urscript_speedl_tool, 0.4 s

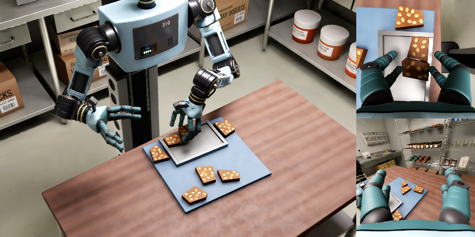R -148 968 977, 94 7 -34, -35 10 -93, 112, tips 19 -66 131, 19 66 131, -19 66 131, -19 -66 131. L 23 1163 1161, -35 91 -21, -51 0 86, 72, tips 19 45 131, 19 -44 131, -19 -36 131, -19 37 131. Base. Camera 1236, 0 69 73, 100 -1 0

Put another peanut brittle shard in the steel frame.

speedl(in_tool([0.000, 0.000, 0.000, 0.00, 0.00, 0.00]), a=5) # right
rq_move(0) # right
set_thumb([0.000, 0.000, 0.000]) # right
set_index([0.000, 0.000, 0.000]) # right
set_middle([0.000, 0.000, 0.000]) # right
set_ring([0.000, 0.000, 0.000]) # right
speedl(in_tool([-0.009, -0.003, 0.014, -0.09, -0.01, -0.04]), a=5) # left
rq_move(89) # left
set_thumb([0.000, 0.000, 0.000]) # left
set_index([0.000, 0.000, 0.000]) # left
set_middle([0.000, 0.000, 0.000]) # left
set_ring([0.000, 0.000, 0.000]) # left
set_base([0.000, 0.000, 0.000])
